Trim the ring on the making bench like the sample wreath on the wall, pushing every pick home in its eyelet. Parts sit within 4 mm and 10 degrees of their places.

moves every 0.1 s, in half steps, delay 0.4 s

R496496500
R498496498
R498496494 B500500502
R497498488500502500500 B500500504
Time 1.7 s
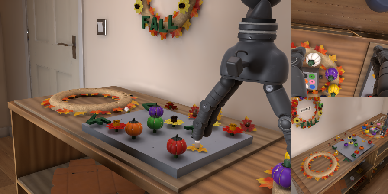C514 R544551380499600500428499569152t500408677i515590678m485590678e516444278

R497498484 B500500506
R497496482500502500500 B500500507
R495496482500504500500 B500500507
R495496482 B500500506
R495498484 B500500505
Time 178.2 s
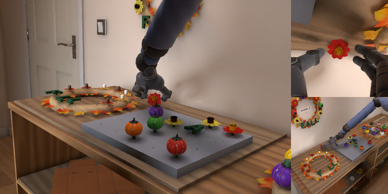C514 R508578571511564576406482529068t500454677i515545678m485545678e535455423

R503516524e494552508
R503514518500500498500e496538506
R501506512
hold
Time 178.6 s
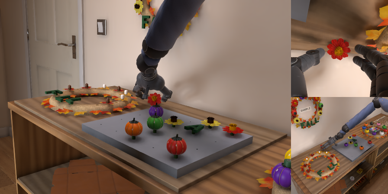C514 R509579574511564576405483528068t500454677i515545678m485545678e534459424

hold
hold
hold
hold
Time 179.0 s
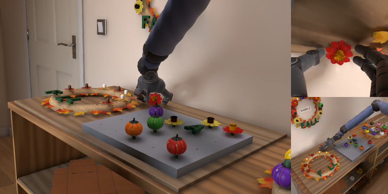C514 R510583578511565575405485528068t500454677i515545678m485545678e534466425

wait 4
Rt500505500i500495500m500495500
hold
Rt500505500i500495500m500495500
Rt500505500i500495500m500495500
Rt500502500i500498500m500498500
Rt500503500i500498500m500498500
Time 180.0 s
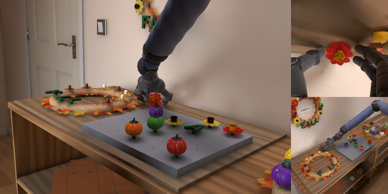C514 R510583578512564576405485528067t500455677i515544678m485544678e534466425

Rt500503499i500498499m500498499
hold
Ri500498500m500497500
hold
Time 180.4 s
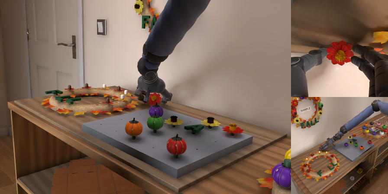C514 R510583578512564576405485528055t500460677i515538678m485539678e534466425

R498492498m500498500
R498482498
R494466500496496496500
R488448505489488489500
R465430514481476477500e482428539
R433422525470462465500e460400578
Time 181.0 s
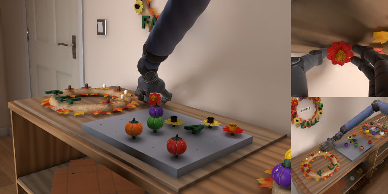C514 R510583578512564576405485528053t500462676i515537678m485538678e534466425

R406424539460448456500e443412599
R390440543452436452500e435464607
R386458542452432456500e433510607
R396470539456434464500e431532603
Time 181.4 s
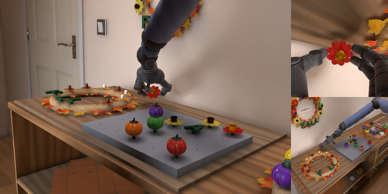C514 R507573579510568572402495519053t500462676i515537678m485538678e533457428

R404480535458436470500e421522604
R407486533463436474500
R406488535465436478500
R410492534467438482500
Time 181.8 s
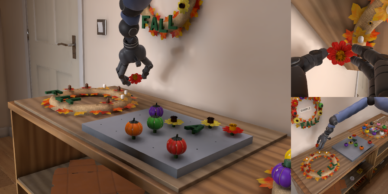C514 R486561587507584553408526472053t500462676i515537678m485538678e521446448

R412496534469442487500
R417502530472446491500
R419504530474446493500
R417512532476450495500
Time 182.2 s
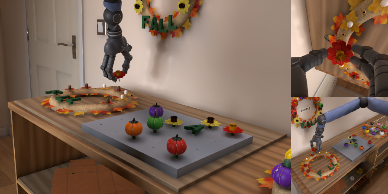C514 R468559594504595532438528427053t500462676i515537678m485537678e503445469

R421522530478454497500
R439528521484464499500
R465526512490478498500
R486516503496490498500
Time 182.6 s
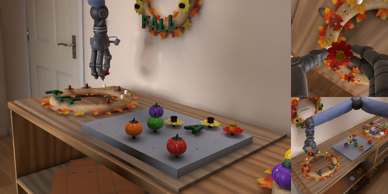C514 R450560600501599513477512403053t500462676i515537678m485537678e478441489

hold
hold
hold
hold
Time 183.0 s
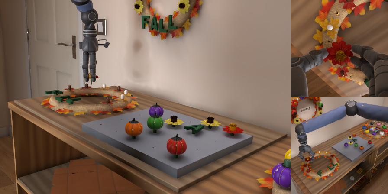C514 R437566605500600500504500400053t500462676i515537678m485537678e455446500

hold
R498500498
R498500496
hold
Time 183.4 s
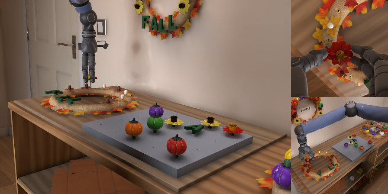C514 R437567605500600500505500400052t500462676i515537678m485537678e454446501

hold
R498498500m500498500
R505500512496500500500
R511504525494500498500
R512504531494500496500
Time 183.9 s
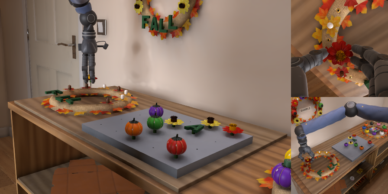C514 R437567605500600500505500400052t500462676i515537678m485537678e454446501

R514504531494500496500e370570534
R509500526496500496500e375570528
R503494520498500496500e401558517
R498494508e440540509
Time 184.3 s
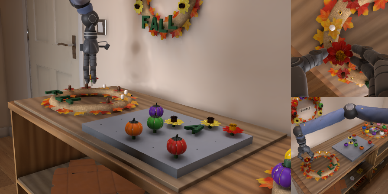C514 R438568608500600497505497400052t500462676i515537678m485537678e447450503

R496500498e470530503
R498506492e492518498
R498510490t500502500e504506498
R498510492e508498500
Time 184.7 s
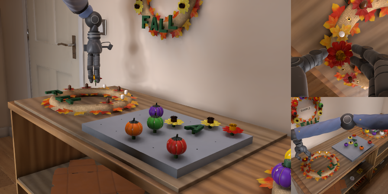C514 R441569614502600493504493400052t500462676i515537678m485537678e426460509

R498510494e500506500
R498508494i500498499
Rm500498499
hold
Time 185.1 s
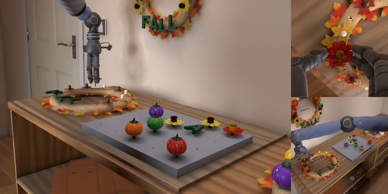C514 R441571615502600493505493400052t500462676i515537678m485537678e423462509

Ri500499500
Rm500499500
hold
hold
